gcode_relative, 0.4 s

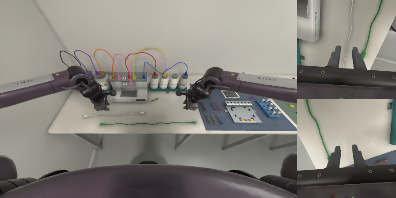R 494 -239 140, 26 1 -97, 96 -11 26, 26. L 483 265 139, 19 -1 -98, -98 -12 -19, 26. Base. Head 0 52. Camera 131 0 674, 61 0 -79, 0 -100 0

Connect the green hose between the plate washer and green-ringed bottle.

T1 G91 G1 X-43.6 Y-33.9 Z-31.7 A-12.2 B10.3 C2.7 S26.2
T2 G91 G1 X-44.8 Y14.7 Z-29.7 A12.0 B8.1 C-1.8 S26.2
